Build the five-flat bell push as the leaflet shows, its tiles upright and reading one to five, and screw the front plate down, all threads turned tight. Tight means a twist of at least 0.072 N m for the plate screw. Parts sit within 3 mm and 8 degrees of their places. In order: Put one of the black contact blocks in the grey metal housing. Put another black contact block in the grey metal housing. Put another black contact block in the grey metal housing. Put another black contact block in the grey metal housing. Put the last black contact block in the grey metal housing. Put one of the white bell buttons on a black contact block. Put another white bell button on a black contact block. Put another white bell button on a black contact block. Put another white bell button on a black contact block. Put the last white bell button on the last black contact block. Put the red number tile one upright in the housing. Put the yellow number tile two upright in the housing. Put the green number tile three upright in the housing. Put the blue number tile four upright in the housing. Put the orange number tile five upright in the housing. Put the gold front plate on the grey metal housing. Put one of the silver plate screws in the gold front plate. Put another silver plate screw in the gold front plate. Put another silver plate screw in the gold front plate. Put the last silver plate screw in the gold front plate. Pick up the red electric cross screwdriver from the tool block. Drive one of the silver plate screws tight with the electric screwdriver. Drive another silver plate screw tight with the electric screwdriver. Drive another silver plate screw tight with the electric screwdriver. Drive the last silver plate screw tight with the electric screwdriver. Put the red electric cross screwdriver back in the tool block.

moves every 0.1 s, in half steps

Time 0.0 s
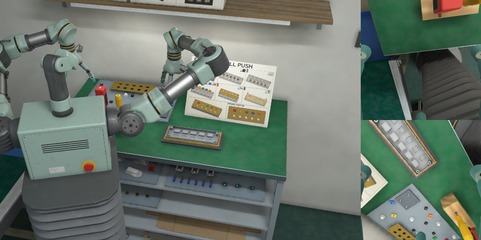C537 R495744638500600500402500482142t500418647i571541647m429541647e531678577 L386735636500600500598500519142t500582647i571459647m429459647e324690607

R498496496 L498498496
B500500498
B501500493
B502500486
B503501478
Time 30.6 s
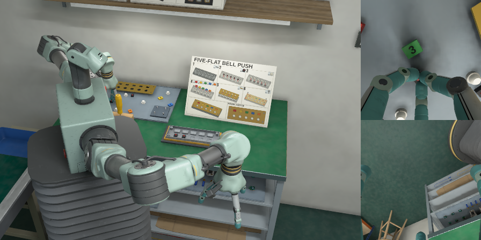C537 R537744470500600500471500596142t500418647i571541647m429541647e481678427 L410806709502599510523490597005t500506646i511496647m488495647e354714675

L498496499
L498492499m507502497
L498484499
L498476499
L503456495
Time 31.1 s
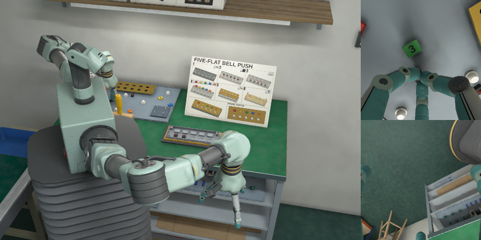C537 R537744470500600500471500596142t500418647i571541647m429541647e481678427 L410804709503599510524490597004t500506645i511497647m488495647e353713675

L515438486e489490492
L544436465e503494502
L575448443e528502520
L600470424e552512537
L612484415
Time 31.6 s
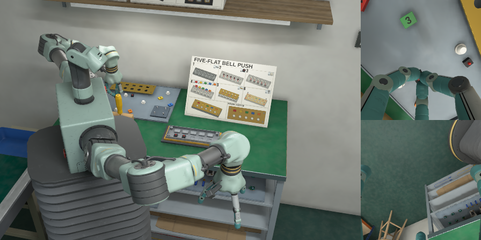C537 R537744470500600500471500596142t500418647i571541647m429541647e481678427 L418795704503599510523489597004t500506645i511497647m488495647e355713676

L615492413
L617496411500498500500
L617496411
L617498411
L617498411
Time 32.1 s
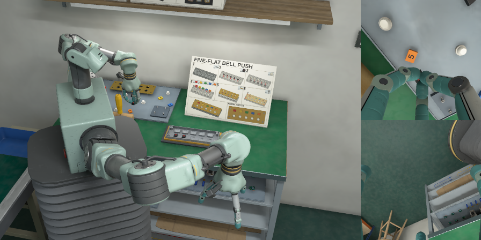C537 R537744470500600500471500596142t500418647i571541647m429541647e481678427 L444794684502599511523489597004t500506645i511497647m488495647e375718687

L615498410
L616498408
L615498410
L618498409e665528506
L617496411
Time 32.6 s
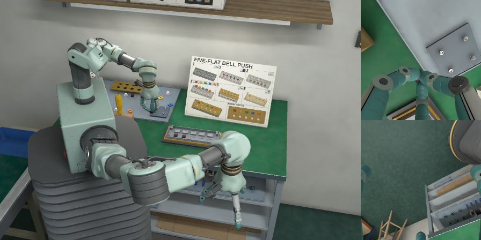C537 R537744470500600500471500596142t500418647i571541647m429541647e481678427 L468794666502599510523490597004t500506645i511497647m488495647e405725692

L617496411
L617496411
L617498411
L617498411
L615498410500498500500
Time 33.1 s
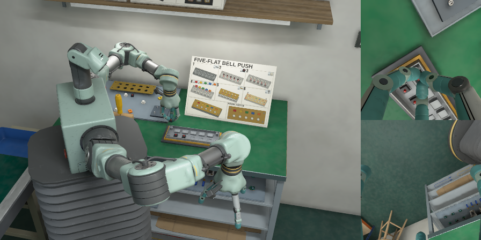C537 R537744470500600500471500596142t500418647i571541647m429541647e481678427 L493794648502599510523489597004t500506645i511497647m488495647e438729687

L614498411
L605506417
L592516428
L565530450
L537536472
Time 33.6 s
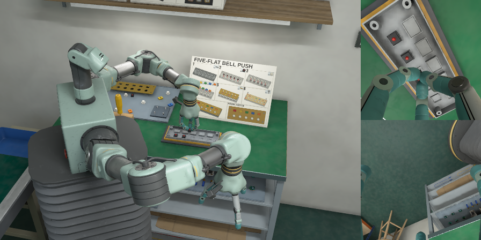C537 R537745469500600500471500596142t500418647i571541647m429541647e481678427 L514796632501599511522489597004t500506645i511497647m488495647e461732674

L514530490
L502516497
hold
hold
hold
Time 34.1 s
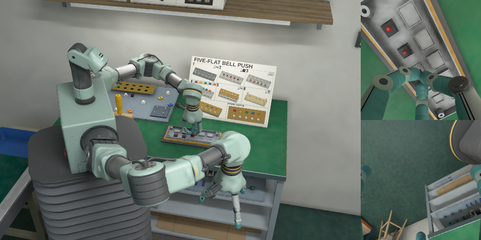C537 R537744470500600500471500596142t500418647i571541647m429541647e481678427 L516800631502599510522489597004t500506645i511497647m488495647e463735672

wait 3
L496498502
hold
L496498502
hold
hold
L498502503498494499500
L497506505500490497500
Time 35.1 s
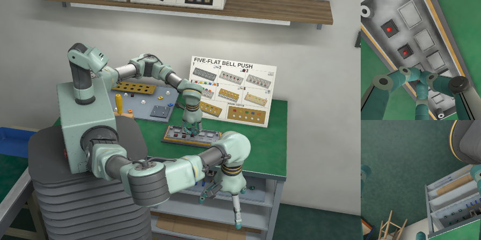C537 R537745470500600500471500596142t500418647i571541647m429541647e481678427 L515801631502599510520490597004t500506645i511497647m488495647e463735672

L497512505500490497500
L496514502
L497512500
L497510500
L497508500
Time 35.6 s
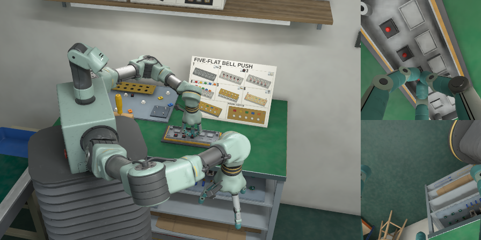C537 R537744470500600500471500596142t500418647i571541647m429541647e481678427 L515803631502599510517489598004t500506645i511497647m488495647e462737672

L497506500
L497504500
L499504502
hold
hold
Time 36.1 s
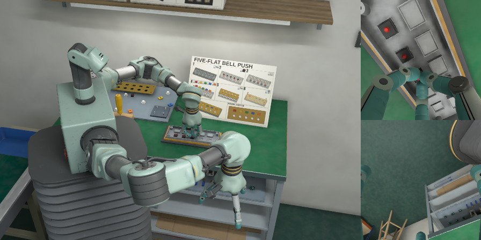C537 R537745470500600500471500596142t500418647i571541647m429541647e481678427 L515805631502599510517489598004t500506645i511497647m488495647e462738672

L497498500
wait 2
Li493501498m506501498
Lt500504501i497499499m503499499
Lt500508501i501496499m500498499
Lt500508501i503496499m499497499
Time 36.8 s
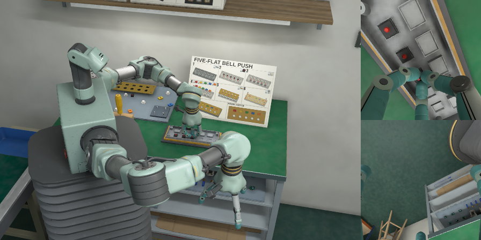C537 R537745470500600500471500596142t500418647i571541647m429541647e481678427 L515805631502599510517489598007t500510646i511496647m488494647e462738672

Li503496500m498497500
hold
L497496500i501499500m499499500
L497492500
L499486502
